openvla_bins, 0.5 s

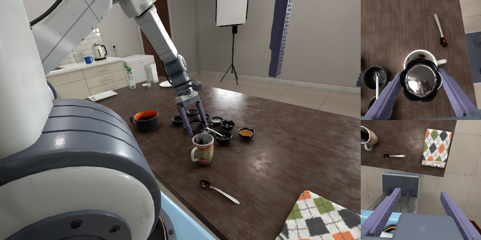R 165 -61 214, 10 88 47, 69 28 -66, 80. L 67 32 661, 35 92 16, -75 37 -54, 70. Camera 492, -10 -88 -47

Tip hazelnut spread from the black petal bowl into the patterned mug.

128 128 128 128 128 128 255 125 127 131 135 124 132 191
